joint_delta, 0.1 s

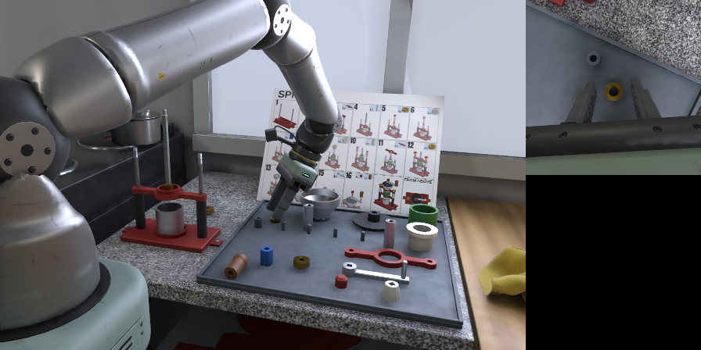R joints 24 66 13 65 7 70 40, 620 -109 36, -22 40 -89, 87 49 0, 42. Torso joints 563. Camera -289 -352 414, 91 27 -30, 29 -96 1

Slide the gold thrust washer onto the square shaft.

R500509500499499490491500
